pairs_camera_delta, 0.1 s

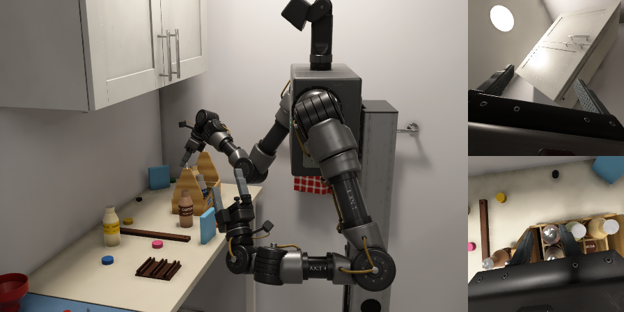R -207 24 2140, -48 82 31, 15 -28 95, 47. L -19 70 1358, -22 -90 37, -51 43 75, 110. Base. Camera 824, -1 -96 -28

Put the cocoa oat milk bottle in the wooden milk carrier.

R: position x=-18 y=-33 z=-32 rotation rx=-0.1 ry=+0.0 rz=+0.0 grip=+23 | L: position x=+0 y=+0 z=+0 | base forward=+0 left=+0 turn_left=+0.0
